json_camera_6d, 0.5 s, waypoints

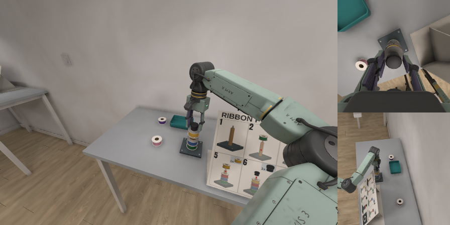R 124 61 551, 0 87 50, 72 34 -60, 46. Base. Camera 483, 0 -87 -50
{"arm": {"position": [0.124, 0.061, 0.551], "rotation": [0.691, -0.364, 0.624, 0.723, 0.344, -0.600], "gripper": 0.046}, "base": [0.000, 0.000, 0.000]}

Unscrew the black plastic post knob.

{"arm": {"position": [0.124, 0.060, 0.551], "rotation": [0.968, 0.127, -0.218, -0.252, 0.484, -0.838], "gripper": 0.046}, "base": [0.000, 0.000, 0.000]}
